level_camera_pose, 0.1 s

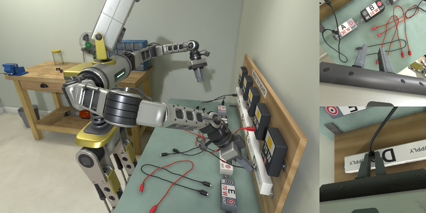R 285 482 509, 66 73 -16, 24 0 97, 12. L 241 391 1151, 22 90 -38, -86 0 -51, 27. Base. Camera 1474, -1 44 90, 100 3 0
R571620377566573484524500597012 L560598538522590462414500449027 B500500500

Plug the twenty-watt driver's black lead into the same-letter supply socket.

R574620376566573483524500597000
